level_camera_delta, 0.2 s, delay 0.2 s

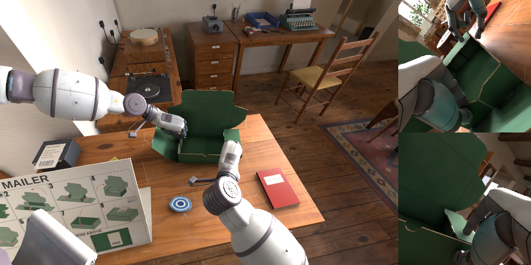R 125 590 403, 21 82 53, 31 -57 76, 17, tips 21 34 153, 22 89 155, 9 54 87. L -84 603 516, 19 94 27, -98 17 10, 0, tips 21 -50 152, 26 -67 155, 9 -56 78. Base. Head 29 48. Camera 1439, 0 75 66, 100 0 0

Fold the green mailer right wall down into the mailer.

R502511502498500500509t500491501i500502500m500499505 L500505499499501501500t510477491i505527487m500500500 B500500500 E499499
